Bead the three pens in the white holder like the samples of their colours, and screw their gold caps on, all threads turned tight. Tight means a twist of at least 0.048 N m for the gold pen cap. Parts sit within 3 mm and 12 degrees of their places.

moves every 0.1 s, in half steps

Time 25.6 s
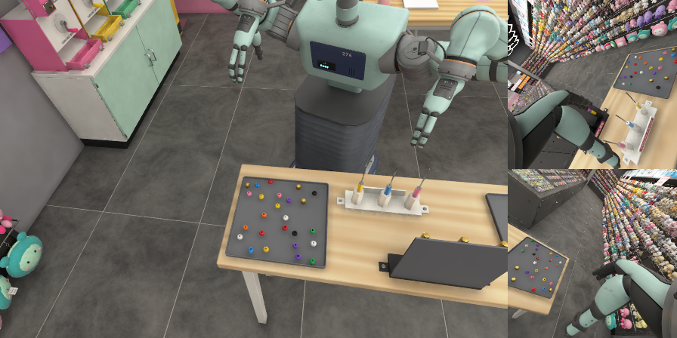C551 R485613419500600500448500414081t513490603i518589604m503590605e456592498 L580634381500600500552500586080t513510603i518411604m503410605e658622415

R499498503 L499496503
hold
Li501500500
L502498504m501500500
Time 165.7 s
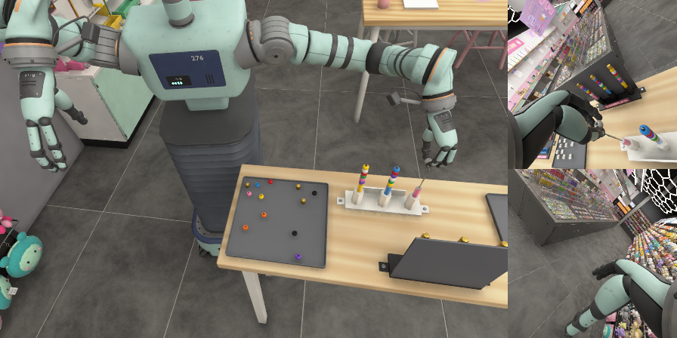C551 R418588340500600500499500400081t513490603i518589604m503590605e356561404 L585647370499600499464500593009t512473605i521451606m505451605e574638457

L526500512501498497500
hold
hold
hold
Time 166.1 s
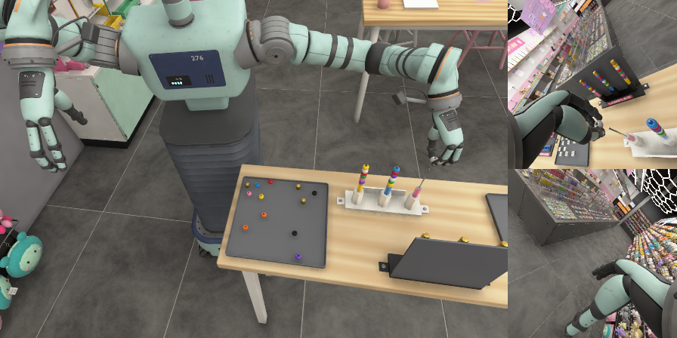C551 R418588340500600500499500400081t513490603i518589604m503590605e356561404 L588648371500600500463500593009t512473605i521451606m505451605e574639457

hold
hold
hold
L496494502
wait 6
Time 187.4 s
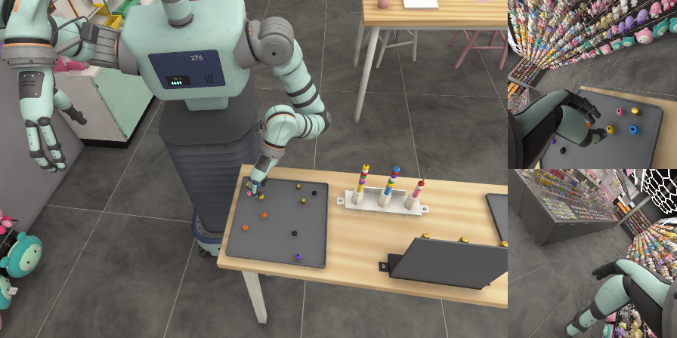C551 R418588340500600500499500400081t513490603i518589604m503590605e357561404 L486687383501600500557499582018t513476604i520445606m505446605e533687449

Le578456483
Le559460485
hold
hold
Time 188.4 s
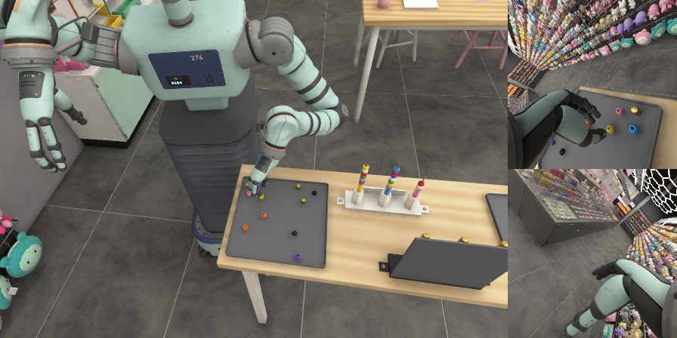C551 R418588340500600500499500400081t513490603i518589604m503590605e357561404 L486687383500600500559500581018t513476604i520445606m505446605e545680447

L498526501500534500500
L498526501500532500500
L498524501500518500500
L499524503500506500500t500498500i500504500m500503500
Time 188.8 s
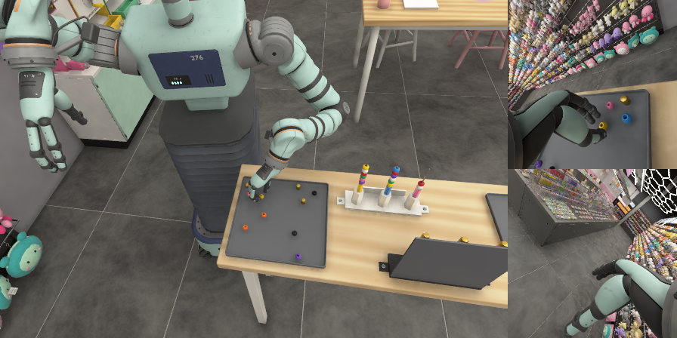C551 R418588340500600500499500400081t513490603i518589604m503590605e357561404 L486694383500600500576500565018t513476604i520445606m505446605e546679449

L499516503t500495500i500507500m500505500
L499508503m500505500
Lt500496500i499507499m500506499
Lt500501500i499502499m500506500
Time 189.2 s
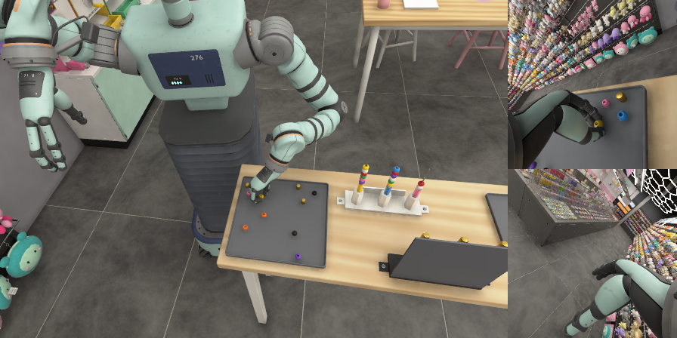C551 R418588340500600500499500400081t513490603i518589604m503590605e357561404 L486697383500600500576500564010t513473605i521450606m505450606e545680451

Lt500499500i499503499m500501500
L501500502
Lm500499499
L501494502
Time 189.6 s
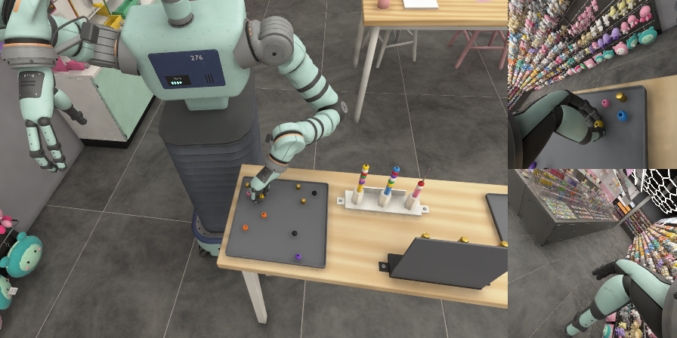C551 R418588340500600500499500400081t513490603i518589604m503590605e357561404 L486697383500600500576500564009t513473605i520451606m505451606e545680451

L500488500
L507472497
L518456491500496500500e520482473
L537444480500488500500e528474469
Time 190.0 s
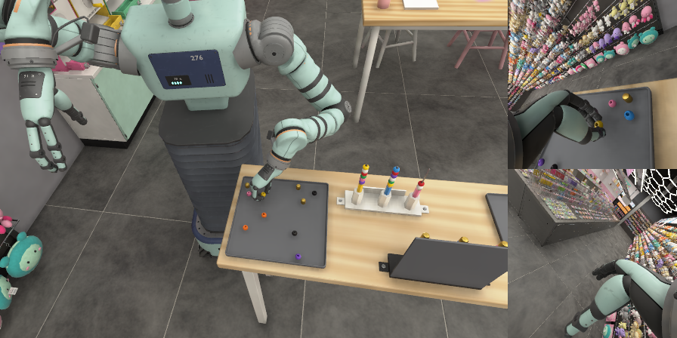C551 R418588340500600500499500400081t513490603i518589604m503590605e357561404 L488692382500600500576500565010t512474605i520451606m505451605e548678448

L556436469500480500500e539462470
L569436463499474498500e542454476
L576440464500470500500e540454486
L579444467500468500500e537456494
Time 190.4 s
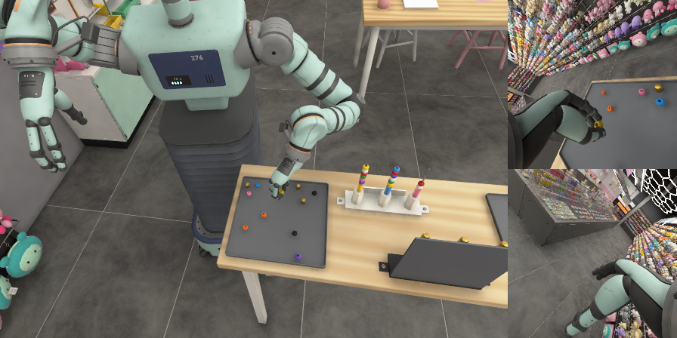C551 R418588340500600500499500400081t513490603i518589604m503590605e357561404 L503679374500600500562500578010t512474605i520451606m505451605e557668443

L581446470499466498500e534458497
L583448474499466498500e531460501
L582452477500464500500e528462502
L580454482499464498500e525464506
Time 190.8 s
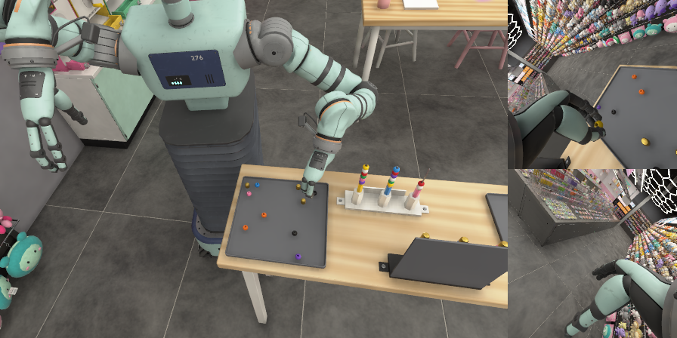C551 R418588340500600500499500400081t513490603i518589604m503590605e357561404 L521668367499600500540500592010t512474605i520451606m505451605e564659443

L580454487499464498500e523464507
L579456489499464498500e521464508
L581458493499464498500e518466509
L582460496499464498500e517468512
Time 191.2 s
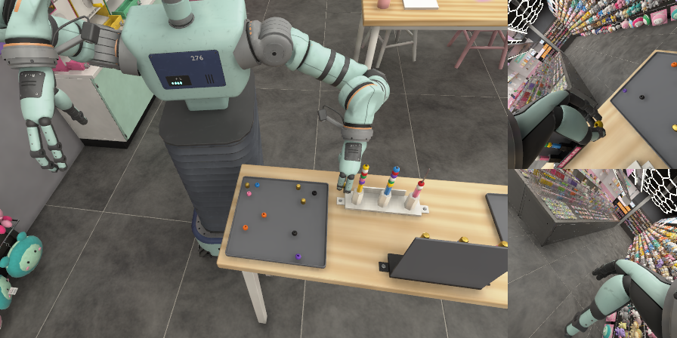C551 R418588340500600500499500400081t513490603i518589604m503590605e357561404 L537660364500600500517500599010t512474605i520451606m505451605e569651446

L586460499499464498500e517468512
L590460504499464498500e513472514
L594462511499464498500e511474515
L596468516500466500500e509478514
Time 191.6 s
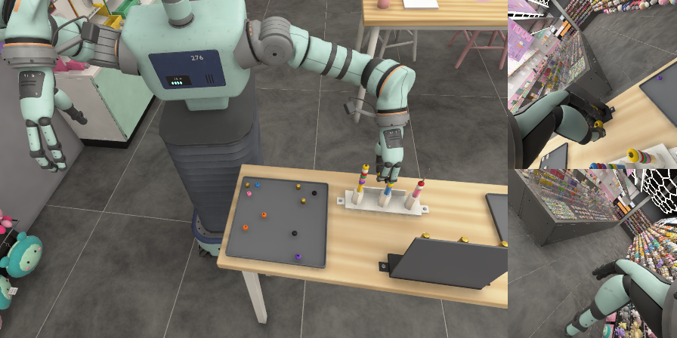C551 R418588340500600500499500400081t513490603i518589604m503590605e357561404 L560651364500600500486500599010t512474605i520451606m505451605e572645449

L595474519502470499500e506486513
L593480524501474497500e502494514
L588488527499478498500e500502513
L568498523499486498500e498508510
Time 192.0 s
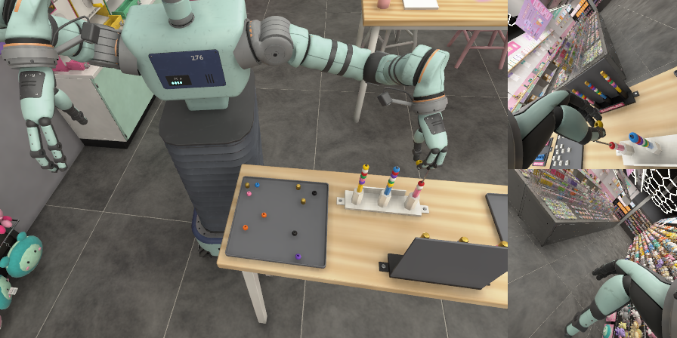C551 R418588340500600500499500400081t513490603i518589604m503590605e356561404 L581647369499600500466500594010t512474605i520451606m505451605e572643452

L548504517501492497500e497510504
L522502509
L504498505
hold
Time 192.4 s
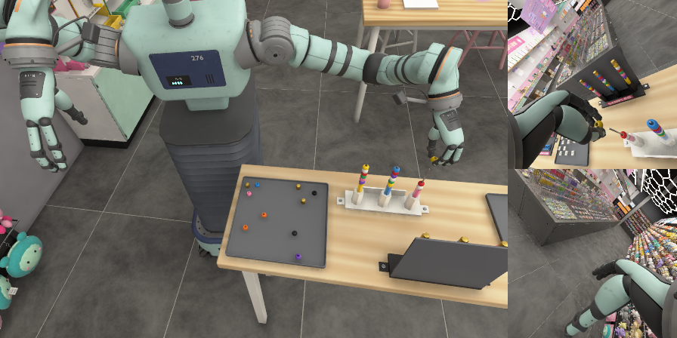C551 R418588340500600500499500400081t513490603i518589604m503590605e356561404 L588648371500600500463500593010t512474605i520451606m505451605e572644453

hold
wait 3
L496496502
hold
hold
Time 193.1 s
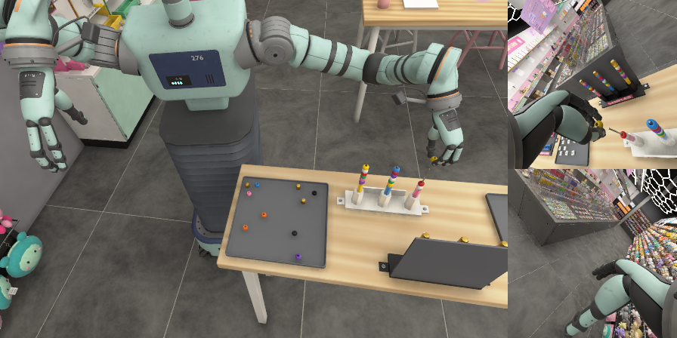C551 R418588340500600500499500400081t513490603i518589604m503590605e356561404 L587648371500600500463500593010t512474605i520451606m505451605e572644453

hold
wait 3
L498512501
L497526499
L497526499
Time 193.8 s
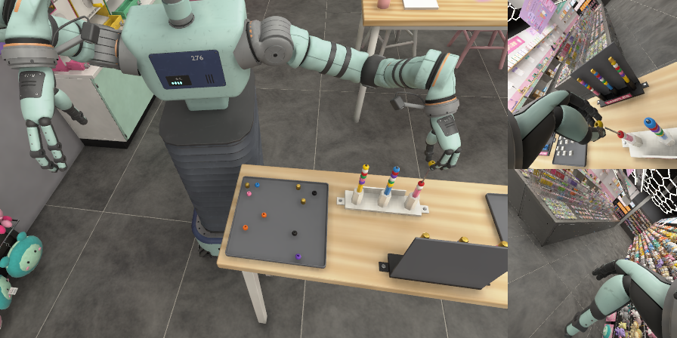C551 R418588340500600500499500400081t513490603i518589604m503590605e356561404 L587652370500600500463500593010t512474605i520451606m505451605e571647454

L498518501
L499514503
L499514503
L497530504
